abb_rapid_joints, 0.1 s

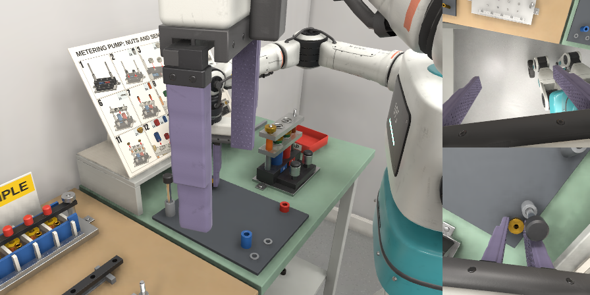R joints 93 31 -98 86 -87 84 -42, 515 -154 27, 0 0 -100, 99 11 0, 26. L joints 162 54 -121 97 -47 115 -139, 330 320 366, 0 0 -100, 0 -100 0, 128. Torso joints 329. Base. Camera 240 609 549, 27 -84 -47, -95 -31 0
T_ROB_R: MoveAbsJ [93.2,31.3,-97.9,85.9,-86.6,84.1,-41.9], vmax, fine, tool0;
T_ROB_R: g_MoveTo 26.1;
T_ROB_L: MoveAbsJ [162.0,54.5,-121.4,97.3,-47.4,115.1,-139.0], vmax, fine, tool0;
T_ROB_L: g_MoveTo 128.0;
Set_torso [328.9];
Set_base [0.0,0.0,0.0];

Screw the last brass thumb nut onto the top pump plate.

T_ROB_R: MoveAbsJ [94.0,31.3,-97.5,86.0,-86.1,84.9,-41.9], vmax, fine, tool0;
T_ROB_R: g_MoveTo 0.2;
T_ROB_L: MoveAbsJ [162.1,54.5,-121.4,97.3,-47.4,115.1,-138.9], vmax, fine, tool0;
Set_base [0.0,0.1,0.0];
